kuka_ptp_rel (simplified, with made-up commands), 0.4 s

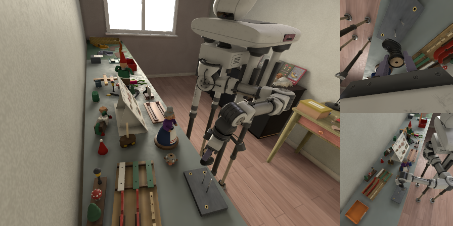R joints -111 93 84 120 -105 -88 58, 523 283 202, 8 -18 -98, 93 38 1, 37. Torso joints 689. Base. Camera 989 536 716, -56 -62 -55, -78 62 9

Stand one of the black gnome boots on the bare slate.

PTP_REL {A1 -0.21, A2 -0.47, A3 0.55, A4 0.00, A5 0.65, A6 0.19, A7 0.31}
GRIP(34.1)
